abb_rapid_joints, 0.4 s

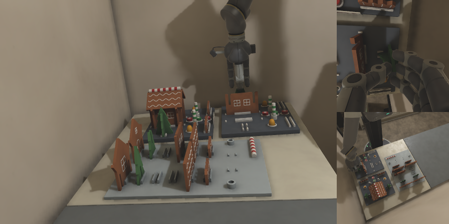R joints 26 43 -20 101 -2 36 41, 471 -428 120, -2 -21 -98, -11 -97 21, 4, tips 0 -13 176, 30 7 176, 0 14 179, -30 5 176. Torso joints 884. Base. Camera 650 856 446, 9 -95 -30, -99 -5 -13
MoveAbsJ [26.4,42.9,-19.9,100.8,-2.1,36.2,40.7], vmax, fine, tool0;
g_MoveTo 3.9;
Set_thumb [0.0,-13.5,176.2];
Set_index [30.3,7.0,176.2];
Set_middle [0.0,13.7,178.8];
Set_ring [-30.3,5.4,176.5];
Set_torso [884.0];
Set_base [0.0,0.0,0.0];

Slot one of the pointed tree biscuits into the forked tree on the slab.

g_MoveTo 15.9;
Set_thumb [0.0,-19.3,176.2];
Set_index [30.3,14.9,177.1];
Set_middle [0.0,18.7,178.8];
Set_ring [-30.3,15.2,177.4];
